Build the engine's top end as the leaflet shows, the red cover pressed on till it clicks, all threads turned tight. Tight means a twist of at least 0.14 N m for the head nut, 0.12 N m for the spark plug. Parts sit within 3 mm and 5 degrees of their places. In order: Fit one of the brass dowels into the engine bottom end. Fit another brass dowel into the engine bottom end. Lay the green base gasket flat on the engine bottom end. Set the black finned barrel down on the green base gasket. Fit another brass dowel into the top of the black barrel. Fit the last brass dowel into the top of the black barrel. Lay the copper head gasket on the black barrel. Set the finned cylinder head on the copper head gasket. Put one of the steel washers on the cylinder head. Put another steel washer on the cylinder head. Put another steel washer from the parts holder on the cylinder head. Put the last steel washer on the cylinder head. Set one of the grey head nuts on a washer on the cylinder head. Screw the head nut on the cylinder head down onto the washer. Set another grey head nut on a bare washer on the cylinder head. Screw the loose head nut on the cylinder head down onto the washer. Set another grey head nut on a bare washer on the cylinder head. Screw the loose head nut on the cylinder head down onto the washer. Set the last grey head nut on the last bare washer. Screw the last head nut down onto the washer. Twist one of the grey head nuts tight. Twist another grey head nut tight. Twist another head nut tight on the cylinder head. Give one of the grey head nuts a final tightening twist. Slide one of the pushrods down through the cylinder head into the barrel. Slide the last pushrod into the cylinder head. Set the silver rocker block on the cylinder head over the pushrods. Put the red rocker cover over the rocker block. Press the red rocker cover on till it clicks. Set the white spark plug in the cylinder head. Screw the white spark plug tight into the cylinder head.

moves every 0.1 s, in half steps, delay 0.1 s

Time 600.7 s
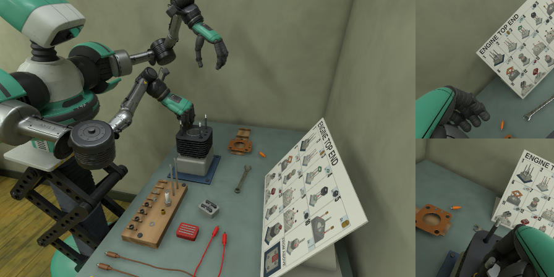C530 R478602455512597521595495469004t514533624i516561626m506545563r490543556l478542551e429575372 L500547465500600500409500542053t515487624i521419626m504419625r487419622l473417609e446549536

R497494490500486500500i499504499m500499507l500498504
R497496494500492500500t501498500i500502499m500500506r500498507l501498508
Rm500500503l500499506
Rm500499504r500500503l500499505
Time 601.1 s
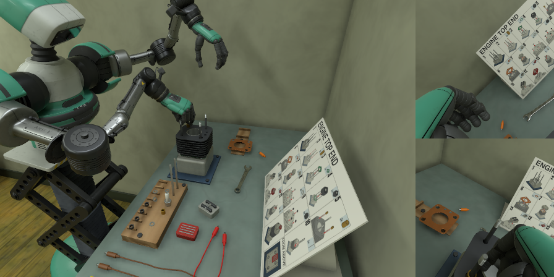C530 R477601454510597522598495480009t514530624i515565625m507544568r490541560l479540555e428575368 L500547465500600500409500542053t515487624i521419626m504419625r487419622l473417609e446549536

Rr500500502l500500506
R500498498m500499504r500500502
R500484496
R497470492m500501502r500499501l500500499
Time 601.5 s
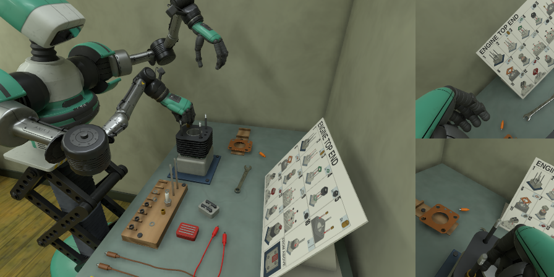C530 R477601454510597522598495480009t515530624i515565625m507543572r490541565l479539562e428575368 L500547464500600500409500542053t515487624i521419626m504419625r487419622l473417609e446549536

R495464492l500500499
R495466494l500500498
R498478500l500500498e504484500
R500492502
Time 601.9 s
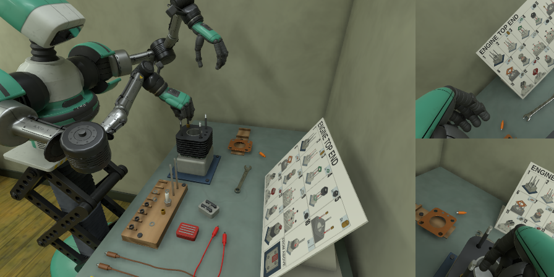C530 R476594452510597522598495480009t515530624i515565625m507544574r490540566l479539562e428573367 L499547464500600500409500542053t515487624i521419626m504419625r487419622l473417609e446549536

hold
Rl500500499
hold
Rt500495501i499506501
Rt500483503i499519503
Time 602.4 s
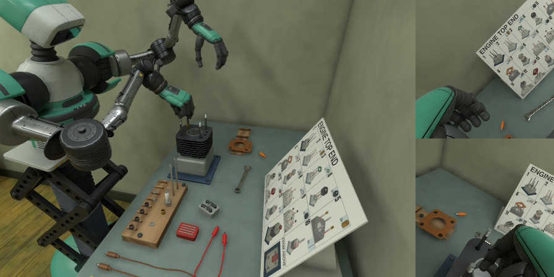C530 R476593452510597522598495480009t515530624i515565625m507544574r490540566l479539560e429572367 L500547464500600500409500542053t515487624i521419626m504419625r487419622l473417609e446549536

Rt500469501i500532500
Rt500465498i501533497
Rt500474496i501523496
Rt500486497
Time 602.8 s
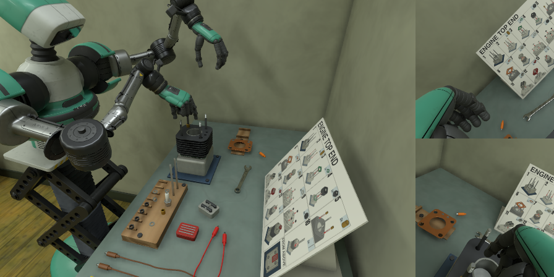C530 R476593453510597522598495480052t515502626i515595626m507544574r490540566l479539560e429572367 L500547464500600500409500542053t515487624i521419626m504419625r487419622l473417609e446549536

hold
hold
hold
R500486502500490500500t500502501i500497501
R502474504500480502500t500508502i500492502
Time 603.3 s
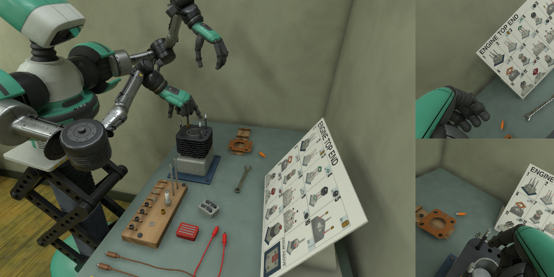C530 R476593453510597522598495480072t515488623i515606624m507544574r490540566l479539560e429572367 L500547464500600500409500542053t515487624i521419626m504419625r487419622l473417609e446549536

R511478509500472504500t500511501i500488501
R516498514500466504500t500513501i500485498
R511532505500464504500i500488494
R503556492500468504500i500488486
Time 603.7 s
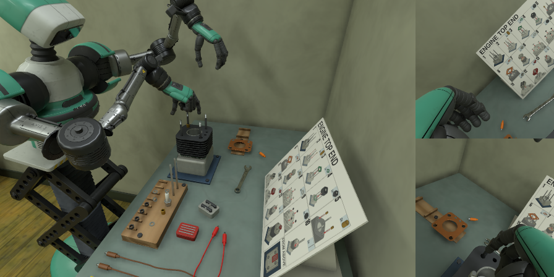C530 R478591455502597523600497502052t515499625i515590624m507544574r490540566l479539560e428572365 L499547464500600500409500542053t515487624i521419626m504419625r487419622l473417609e446549536

R498556486500476502500i501489485
R497540488500484502500t500500497i501490489
R495522494t500504493i501490495
Rt500509487i501491499
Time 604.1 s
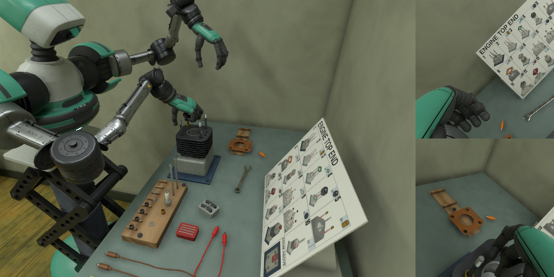C530 R478600453497597523599500517041t515504625i516577609m507544574r490540566l479539560e425577361 L500547464500600500409500542053t515487624i521419626m504419625r487419622l473417609e446549536

Rt501511484i501495500
Rt501510487i501495500
Rt501510493i500496500
Rt501509498
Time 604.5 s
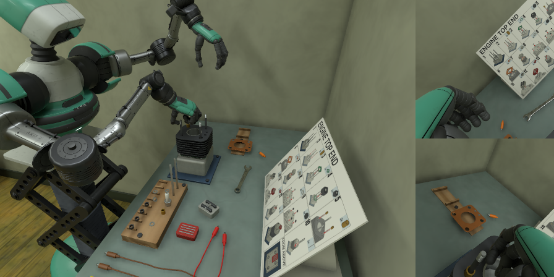C530 R478602452496597523598500518025t516516609i517568608m507544574r490540566l479539560e425577360 L500547464500600500409500542053t515487624i521419626m504419625r487419622l473417609e446549536

Rt501510500i500499500
Rt500500499i501497499m500500499l500500499
Rt500499500i500499500m499500500l501500500
Rt500501500
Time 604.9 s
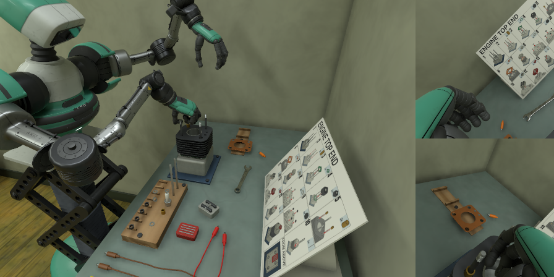C530 R477602452496597523598500517013t517526607i518565608m507544574r490540566l478539559e425577360 L500547464500600500409500542053t515487624i521419626m504419625r487419622l473417609e446549536

Rm500500501
Rt501505500
Rt500501499i500498499
Rt500503498i500496498m500500498r500501498l500500498
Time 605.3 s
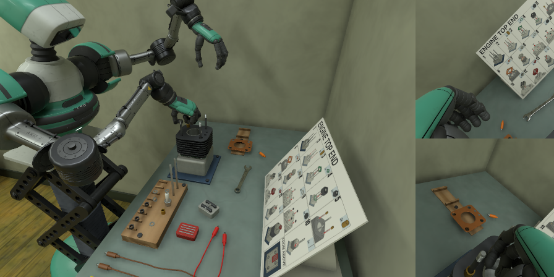C530 R477601452496597523598500517011t517528607i518564608m506544574r490540566l479539560e425577360 L500547464500600500409500542053t515487624i521419626m504419625r487419622l473417609e446549536

Rt500501500i500501500m499500500r500501500l499500500
Ri500502501r500500501
Rt500500501m500500501l500500501
hold
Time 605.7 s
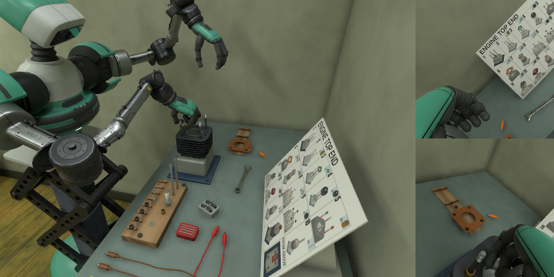C530 R477601452496597523598500517010t517529607i518565608m506543574r490540566l478539559e425577360 L500547464500600500409500542053t515487624i521419626m504419625r487419622l473417609e446549536

R500500502
R501508512
R504516522500498500500
R504520520
R503518512
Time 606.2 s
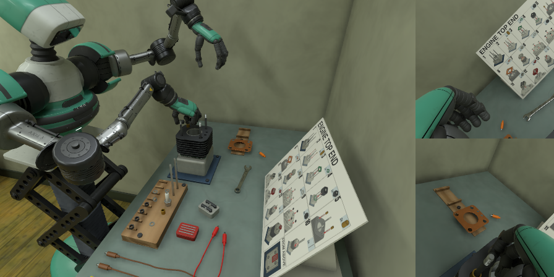C530 R478604455496597523598500518010t517529607i518565608m506543574r490540566l479539559e425578362 L499547464500600500409500542053t515487624i521419626m504419625r487419622l473417609e446549536

R501512506
hold
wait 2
Rt500505500i500495500
hold
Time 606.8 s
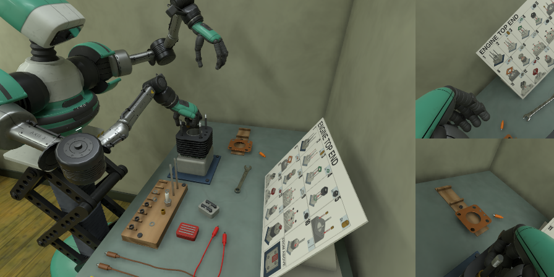C530 R478606456496597523598500518010t517529607i518565608m506543574r490540566l479539559e425579363 L500547464500600500409500542053t515487624i521419626m504419625r487419622l473417609e446549536

Ri500495500
Rt500502500i501495500
Ri501495500
Rt500501500i501494500
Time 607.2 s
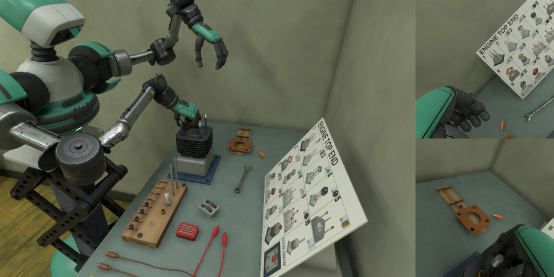C530 R478606456496597523598500518002t517534607i518559608m506543574r490540566l479539559e425579363 L500547464500600500409500542053t515487624i521419626m504419625r487419622l473417609e446549536

Rt500498499i500499499
Rt501502498i501496497m500500499r500500499l500500499
Rm500500498r500500498l500500498
Rt501504499i501495498r500500497
Ri500494498m500500498
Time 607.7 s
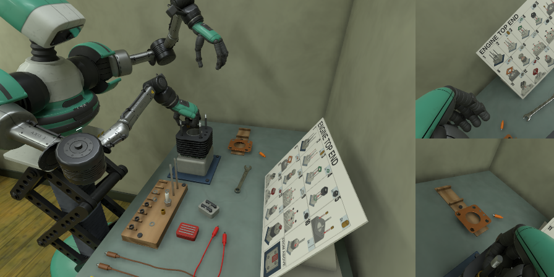C530 R479606456496597523598500518001t518534606i519557608m506544573r490540565l479539558e425579363 L500547464500600500409500542053t515487624i521419626m504419625r487419622l473417609e446549536

Rt500505498i500493497m500500498r500501498l500501499
Ri501493496m500500498l500501498
Rt501506497i502492496m500500498r500501498
Rt501507497
R498504500t501507496i502491495m500500498
R498508500
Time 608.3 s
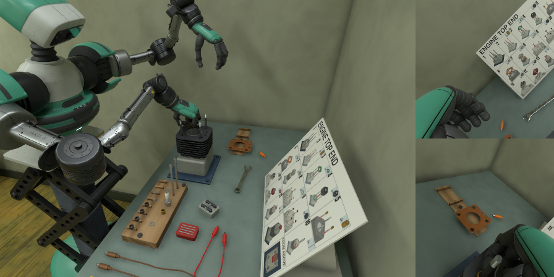C530 R479606456496597523598500518001t518534606i519557609m506544569r490541562l478540556e425579363 L500547464500600500409500542053t515487624i521419626m504419625r487419622l473417609e446549536

R498512500t500509495i501490494r500500499l501500499
R498516502e500500498
R498520500
R498522500t501510495i502488494m500500499r499501499l500500499
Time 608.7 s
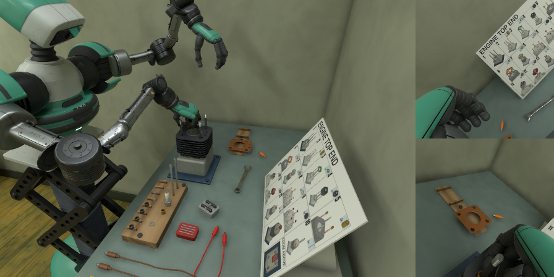C530 R479607456496597523598500518001t518534606i519557608m506544568r490541561l479540555e425579363 L499547464500600500409500542053t515487624i521419626m504419625r487419622l473417609e446549536

R498522500
R498524502t501511495i501487494m500501498r500501498
R496528504
R496530504t500513494i498486493l500501499
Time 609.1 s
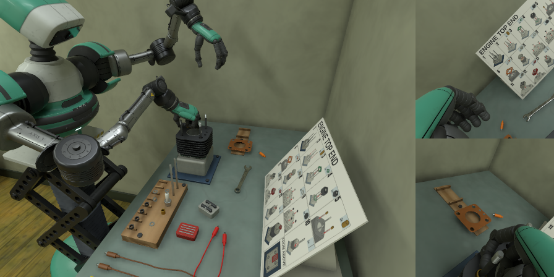C530 R479608456497597524598499518001t519534605i524557607m506544567r490542559l479540554e425579363 L499547464500600500409500542053t515487624i521419626m504419625r487419622l473417609e446549536

R502500502500500500500
R502494500498500500500t502513494i498485492m500500499
Rt504514493i503484490r499500499
Rt504516491i504484489m500500499l500500499
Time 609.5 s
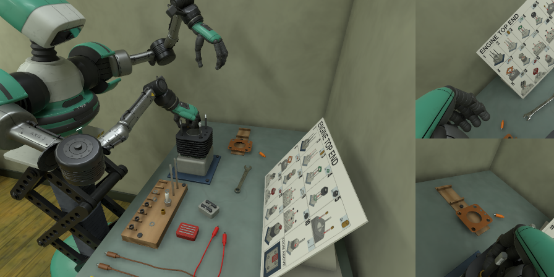C530 R479608457496597523598499518001t516535606i518557609m506545566r490542559l478541553e425580363 L500547465500600500409500542053t515487624i521419626m504419625r487419622l473417609e446550536

hold
Rt503517490i504483488m500500499r500500499
Rt502514492i503486491
R498498500t501506497i501494497
Rt500499500i500501500m500500501r500500501
R498500500500500502500
Rt500497500i500502500
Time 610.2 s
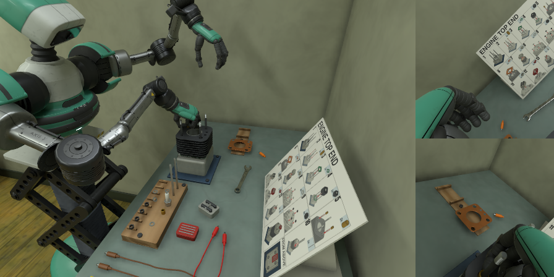C530 R479608456496597523598499518001t516534606i518557609m506545564r490542558l478541552e425579363 L500547464500600500409500542053t515487624i521419626m504419625r487419622l473417609e446549536

Rt500497500i499502499
Rt500494500i499506499m500500501l500500501
Rt501497500i499507499m500499504r500498503l500500503
Ri499504499m500500506r500499505
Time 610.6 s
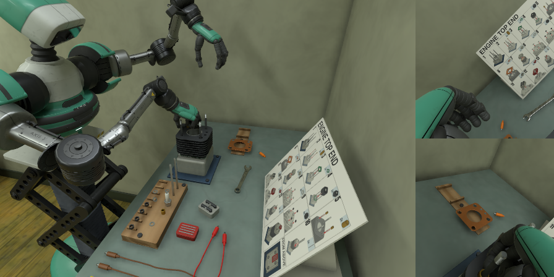C530 R478608456495597523598500518009t516529606i518562608m506544566r490542559l478541553e425579363 L500547464500600500409500542053t515487624i521419626m504419625r487419622l473417609e446549536

Ri500501500m500500506l501498505
R500498498m500500505r500500504
R501488490500500496500r500500502
R502480482499502492500r500500502l500500502
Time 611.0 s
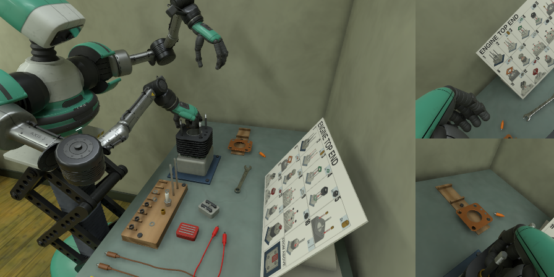C530 R478608456495597523598500518010t517529606i517565608m506544572r490541564l478539558e425579363 L500547464500600500409500542053t515487624i521419626m504419625r487419622l473417609e446549536

R500482484
hold
hold
Rl501500500
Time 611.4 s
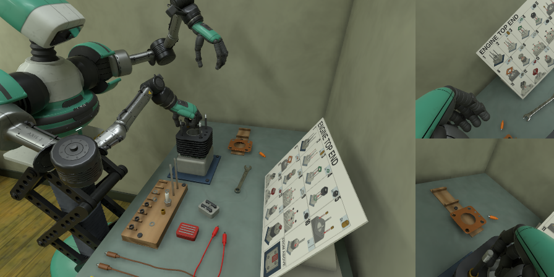C530 R479605454499597523598497517010t517529606i518565608m506544574r490541565l478539559e425579361 L499547464500600500409500542053t515487624i521419626m504419625r487419622l473417609e446549536

R500498500
R499480494
R499456488
R499436490
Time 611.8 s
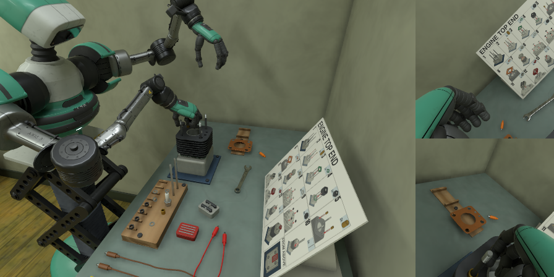C530 R479604453499597523598497517010t517529606i518565608m506544574r490541566l479539559e425578360 L500547464500600500409500542053t515487624i521419626m504419625r487419622l473417609e446549536

R500426496
R498434502e513462509
R498448502
R500468500
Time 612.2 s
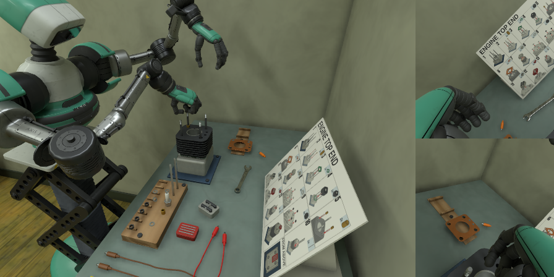C530 R479590452499597523598497517010t517529606i518565608m506544574r490541566l479539559e427572361 L500547464500600500409500542053t515487624i521419626m504419625r487419622l473417609e446549536

hold
hold
hold
hold
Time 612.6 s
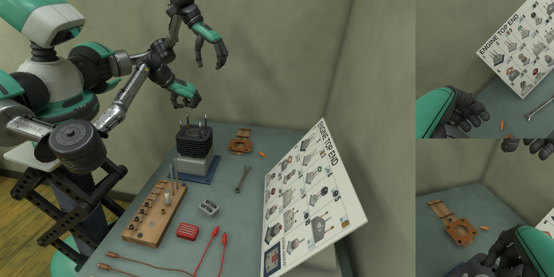C530 R479586452499597523598497517010t517529606i518565608m506544574r490541566l479539559e427569361 L500547464500600500409500542053t515487624i521419626m504419625r487419622l473417609e446549536

Rt501498504i499503505
Rt501489513i497514514
Rt502473518i497530516
Rt500466513i499534509
Rt498471505i501522503
Rt497484500i501512499
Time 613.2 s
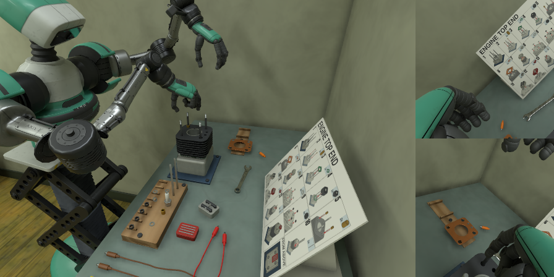C530 R479586452499597523598497517049t519505624i514594625m506544574r490541566l479539559e427569361 L500547464500600500409500542053t515487624i521419626m504419625r487419622l473417609e446549536

Rt497493498
hold
R498498498t499504501i500498501
R494494479500498500500t500510502i500493501
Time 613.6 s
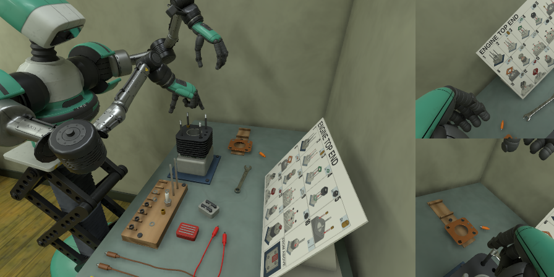C530 R479586452499597523598497517071t515488623i515604624m506544574r490541566l479539559e427569361 L500547464500600500409500542053t515487624i521419626m504419625r487419622l473417609e446549536

R487490455500494500500t500515502i500488501
R482488426500490500500i500487500
R481492403500486500500t500507500i500489500
R486504393500482500500i500488500
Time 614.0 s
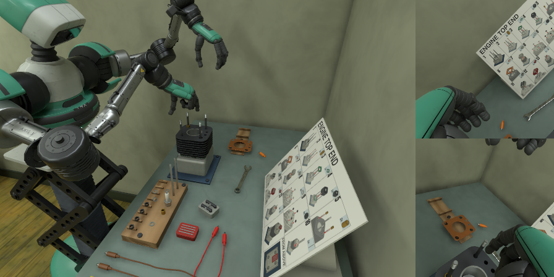C530 R476584444498597523598497521052t515501626i515592626m506544574r490541566l479539559e424570354 L500547465500600500409500542053t515487624i521419626m504419625r487419622l473417609e446549536

R492520390500480500500t500501498i500488500e434516413
R498532394500478502500t500507499i500488500
R503540395500476502500t500510500i500488500
R503546399500474500500t500511500i500488500
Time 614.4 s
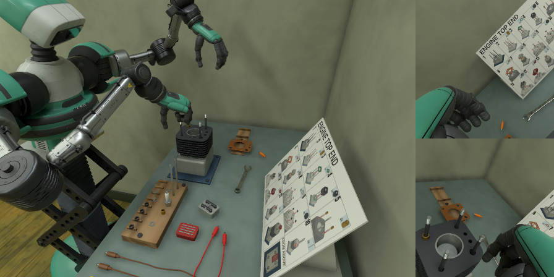C530 R474588421495597523594497535040t515506625i515577625m506544574r490541566l479539559e411574336 L499547464500600500409500542053t515487624i521419626m504419625r487419622l473417609e446549536

R503550401500474500500t500511500i500495500
R499556403500476500500t500510500i500494500
R496562408500476500500t500510500
R489568415498478500500t500507500i500499500
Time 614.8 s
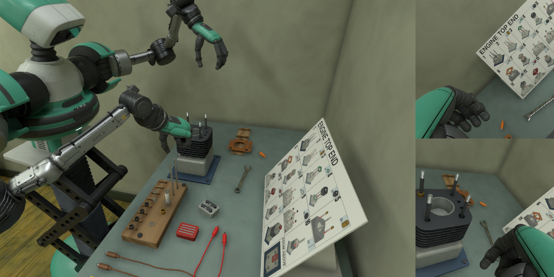C530 R474598401491597522586497551021t515519625i515568626m506544574r490541566l479539559e396578326 L500547464500600500409500542053t515487624i521419626m504419625r487419622l473417609e446549536

R481574422498480500500t501508498i501490497
R474582430500484500500t500501500i500499500
R471586439500486500500t500501500i500499500
R470580451500488500500t501513497i502490497m500500498r500500499l500500499e456506487
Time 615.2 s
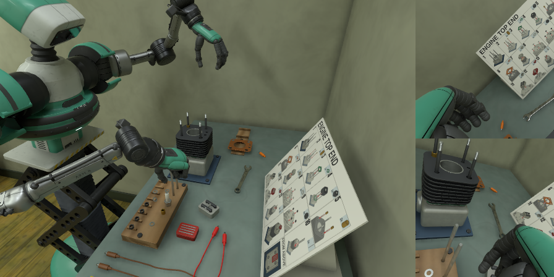C530 R470614384488597520578497563009t516528624i516560624m506544574r490541566l479539559e384582321 L500547464500600500409500542053t515487624i521419626m504419625r487419622l473417609e446549536

R471570459500488500500t500501500i500502500m500500501r500499501l500500501
R479554470500490500500t500504499i500498499m500500501r500499500l500499500
R486538479500492500500t499495502i498508502r500500501l500500501
R493518489
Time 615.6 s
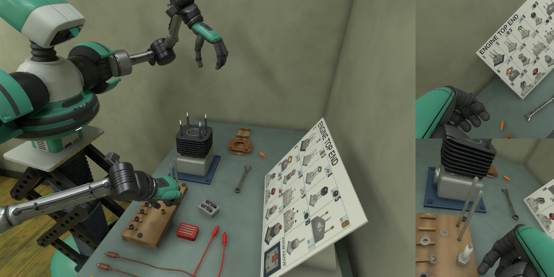C530 R464628375486597520572496569005t516532623i516560624m506544574r490540566l479539560e377583319 L499547464500600500409500542053t515487624i521419626m504419625r487419622l473417609e446549536

R498506496498498500500
hold
hold
hold
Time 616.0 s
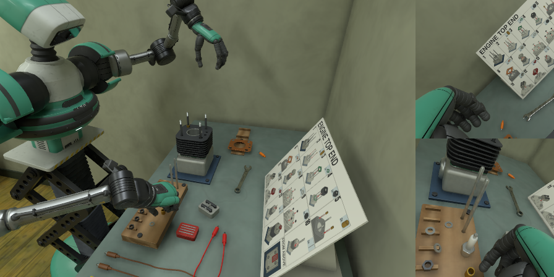C530 R463631374486597519571497571009t515529625i515564625m507544575r490540566l479539560e376584319 L499547464500600500409500542053t515487624i521419626m504419625r487419622l473417609e446549536

R499504508502504500500
R498508516502510500500
R498514518502512500500
R498518518502510500500
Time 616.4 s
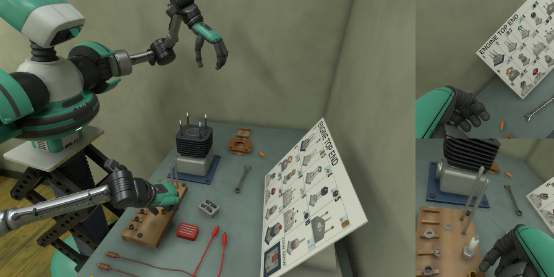C530 R463632376487597520574496567009t515529625i515564625m507544575r490540566l479539560e375584319 L500547464500600500409500542053t515487624i521419626m504419625r487419622l473417609e446549536

R499522512500506500500
R500520504
R500514500
hold
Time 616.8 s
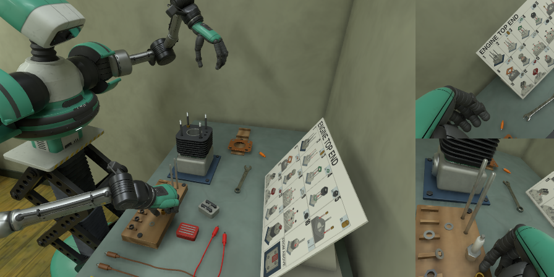C530 R463636378487597521576496565009t515529625i515564625m507544575r490540566l479539560e375585320 L500547464500600500409500542053t515487624i521419626m504419625r487419622l473417609e446549536

hold
hold
Rt500507500i500496500
hold
Ri500496500
